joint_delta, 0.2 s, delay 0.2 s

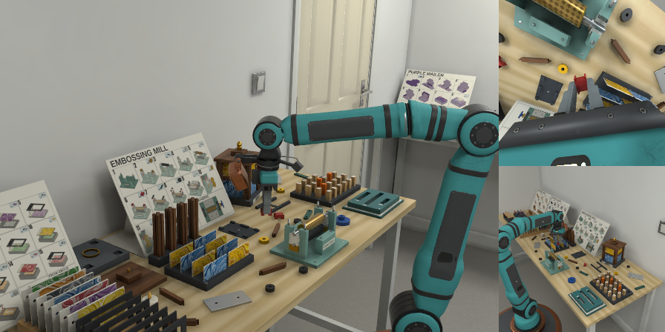R joints -15 -14 113 0 80 -12, 497 119 141, 1 0 -100, -46 89 -1, 20. Base. Camera -57 1508 756, 38 -87 -31, -91 -41 2

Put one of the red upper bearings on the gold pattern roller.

R460423534502545872480 B500500500
